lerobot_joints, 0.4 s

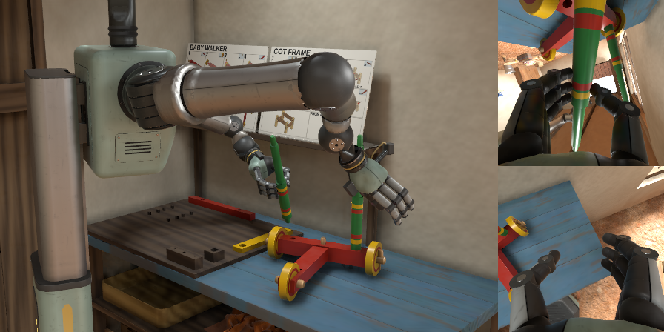R joints 107 56 -116 120 -55 -34 -128, 606 -264 302, 64 -2 -77, 6 -100 7, 65, tips 0 -42 145, 23 41 147, 0 41 147, -23 41 147. L joints 59 62 -80 75 -39 54 -80, 571 265 226, 14 -91 -38, 93 -1 36, 24, tips 0 22 144, 23 -20 147, 0 -20 146, -23 -20 147. Torso joints 825. Base. Camera -228 -1432 731, 37 90 -23, 93 -38 0
{"right_j1.pos": 106.5, "right_j2.pos": 56.0, "right_j3.pos": -116.1, "right_j4.pos": 120.3, "right_j5.pos": -55.0, "right_j6.pos": -33.6, "right_j7.pos": -128.5, "right_grip.pos": 52, "right_thumb_x.pos": 0.0, "right_thumb_y.pos": -42.2, "right_thumb_z.pos": 144.7, "right_index_x.pos": 23.0, "right_index_y.pos": 40.7, "right_index_z.pos": 146.7, "right_middle_x.pos": 0.0, "right_middle_y.pos": 40.6, "right_middle_z.pos": 146.6, "right_ring_x.pos": -23.0, "right_ring_y.pos": 40.6, "right_ring_z.pos": 147.1, "left_j1.pos": 59.3, "left_j2.pos": 61.8, "left_j3.pos": -80.2, "left_j4.pos": 75.1, "left_j5.pos": -38.9, "left_j6.pos": 53.5, "left_j7.pos": -80.4, "left_grip.pos": 19, "left_thumb_x.pos": 0.0, "left_thumb_y.pos": 21.7, "left_thumb_z.pos": 144.3, "left_index_x.pos": 23.0, "left_index_y.pos": -19.7, "left_index_z.pos": 146.6, "left_middle_x.pos": 0.0, "left_middle_y.pos": -20.0, "left_middle_z.pos": 146.1, "left_ring_x.pos": -23.0, "left_ring_y.pos": -20.1, "left_ring_z.pos": 146.7, "t1.pos": 824.7, "forward.pos": 0.0, "left.pos": 0.0, "turn_left.pos": 0.0}

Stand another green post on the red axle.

{"right_j1.pos": 106.5, "right_j2.pos": 56.0, "right_j3.pos": -116.1, "right_j4.pos": 120.3, "right_j5.pos": -55.0, "right_j6.pos": -33.6, "right_j7.pos": -128.5, "right_grip.pos": 53, "right_thumb_x.pos": 0.0, "right_thumb_y.pos": -43.1, "right_thumb_z.pos": 144.6, "right_index_x.pos": 23.0, "right_index_y.pos": 41.0, "right_index_z.pos": 146.8, "right_middle_x.pos": 0.0, "right_middle_y.pos": 41.0, "right_middle_z.pos": 146.6, "right_ring_x.pos": -23.0, "right_ring_y.pos": 40.5, "right_ring_z.pos": 147.1, "left_j1.pos": 51.4, "left_j2.pos": 58.2, "left_j3.pos": -70.2, "left_j4.pos": 71.6, "left_j5.pos": -35.6, "left_j6.pos": 61.4, "left_j7.pos": -66.8, "left_grip.pos": 7, "left_thumb_x.pos": 0.0, "left_thumb_y.pos": -1.3, "left_thumb_z.pos": 134.3, "left_index_x.pos": 23.0, "left_index_y.pos": -5.2, "left_index_z.pos": 141.8, "left_middle_x.pos": 0.0, "left_middle_y.pos": -8.9, "left_middle_z.pos": 142.5, "left_ring_x.pos": -23.0, "left_ring_y.pos": -6.6, "left_ring_z.pos": 142.0, "t1.pos": 824.8, "forward.pos": 0.0, "left.pos": 0.0, "turn_left.pos": 0.0}
